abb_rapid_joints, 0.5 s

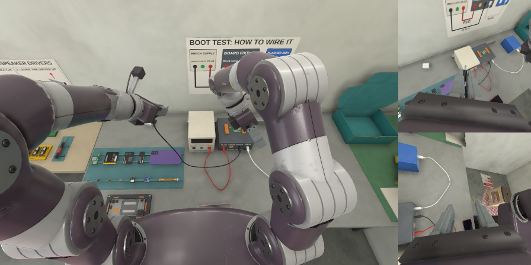R joints -14 16 25 93 155 -84 107, 347 -214 322, -43 -55 -72, -86 1 51, 49. L joints 0 7 -19 146 72 26 81, 426 96 394, 56 -42 -72, -60 -80 0, 10. Torso joints 774. Base. Head -3 54. Camera 15 -3 839, 58 -3 -81, -5 -100 0
T_ROB_R: MoveAbsJ [-14.2,16.5,24.7,92.8,154.8,-84.4,107.0], vmax, fine, tool0;
T_ROB_R: g_MoveTo 49.2;
T_ROB_L: MoveAbsJ [0.1,7.1,-19.0,145.5,71.9,26.1,81.3], vmax, fine, tool0;
T_ROB_L: g_MoveTo 9.7;
Set_torso [773.6];
Set_base [0.0,0.0,0.0];
Set_head [-2.9,54.4];

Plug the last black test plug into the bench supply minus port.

T_ROB_R: MoveAbsJ [-14.3,16.4,24.8,92.8,154.8,-84.4,107.1], vmax, fine, tool0;
T_ROB_L: MoveAbsJ [0.3,7.1,-19.0,145.6,72.0,26.2,81.1], vmax, fine, tool0;
T_ROB_L: g_MoveTo 0.1;
Set_base [-60.7,-40.1,-0.1];
Set_head [-2.7,54.4];
